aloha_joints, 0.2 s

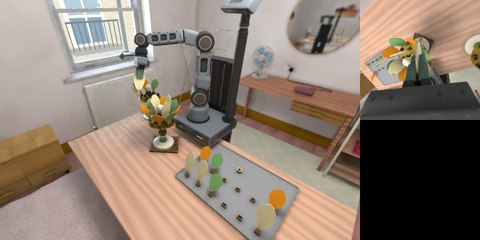R joints 46 -9 105 18 77 -28, 342 -212 1241, 31 11 -94, -32 -92 -22, 2. Torso joints 533. Base. Camera 859 657 1573, -58 -61 -54, -72 70 -1
[0.807, -0.165, 1.825, 0.317, 1.352, -0.489, 0.02, 0.533, 0.000, 0.000, 0.000]

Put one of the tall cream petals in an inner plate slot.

[0.931, -0.061, 1.713, 0.307, 1.413, -0.746, 0.03, 0.533, 0.000, 0.000, 0.000]
